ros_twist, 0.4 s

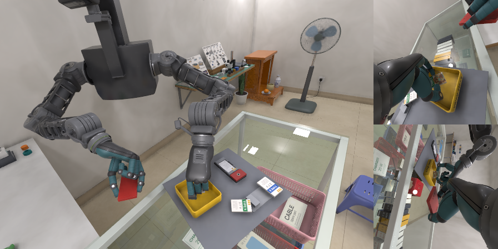R 668 137 94, 76 10 -64, -13 99 0, 28, tips 15 17 124, 16 75 125, 6 45 62, -10 43 56. L 649 322 40, -1 0 -100, -96 26 1, 17, tips 17 -24 106, 18 -69 108, 6 -45 65, -10 -42 57. Base. Camera 984 317 475, -85 -1 -53, 5 99 -10

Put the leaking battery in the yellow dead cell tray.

right_twist: {linear: {x: 0.000, y: 0.000, z: 0.000}, angular: {x: 0.00, y: 0.00, z: 0.00}}
right_gripper: {position: 0.013}
right_thumb: {thumb_x: 0.000, thumb_y: 0.000, thumb_z: 0.000}
right_index: {index_x: 0.000, index_y: 0.000, index_z: 0.000}
right_middle: {middle_x: 0.000, middle_y: 0.000, middle_z: 0.000}
right_ring: {ring_x: 0.000, ring_y: 0.000, ring_z: 0.000}
left_twist: {linear: {x: -0.001, y: 0.001, z: -0.066}, angular: {x: 0.01, y: -0.02, z: -0.02}}
left_gripper: {position: 0.002}
left_thumb: {thumb_x: 0.000, thumb_y: 0.000, thumb_z: 0.000}
left_index: {index_x: 0.000, index_y: 0.000, index_z: 0.000}
left_middle: {middle_x: 0.000, middle_y: 0.000, middle_z: 0.000}
left_ring: {ring_x: 0.000, ring_y: 0.000, ring_z: 0.000}
cmd_vel: {linear: {x: 0.000, y: 0.000}, angular: {z: 0.000}}
